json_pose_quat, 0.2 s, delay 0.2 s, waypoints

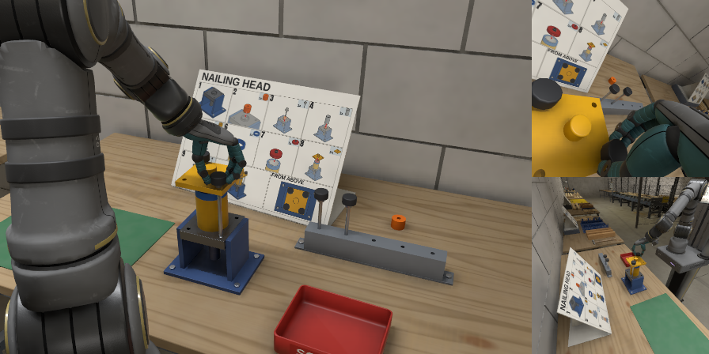R 463 79 220, -1 0 -100, 65 -76 -1, 21, tips 14 23 104, 20 56 104, 5 57 105. Base. Camera -174 -268 605, 82 33 -47, 38 -92 0
{"arm": {"position": [0.463, 0.079, 0.220], "rotation": [0.002, -0.939, -0.345, 0.003], "gripper": 0.021, "thumb": [0.014, 0.023, 0.104], "index": [0.020, 0.056, 0.104], "middle": [0.005, 0.057, 0.105]}, "base": [0.000, 0.000, 0.000]}

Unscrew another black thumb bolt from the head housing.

{"arm": {"position": [0.462, 0.078, 0.220], "rotation": [0.003, -0.723, -0.691, 0.000], "gripper": 0.007, "thumb": [0.013, 0.038, 0.100], "index": [0.019, 0.051, 0.103], "middle": [0.005, 0.050, 0.102]}}
